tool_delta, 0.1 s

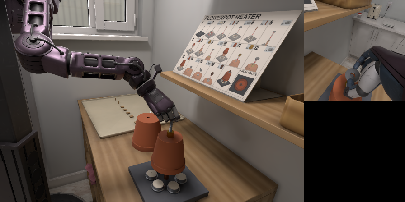R 79 269 535, 43 86 25, 50 0 -87, 17, tips 14 16 91, 15 53 92, 5 37 54, -9 35 49, -18 34 44. Base. Camera 1319, 2 37 93, 100 -5 0

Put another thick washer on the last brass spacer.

R498500506500500500485t499502498i501494497m500500500r500500500l500500500 B500500500
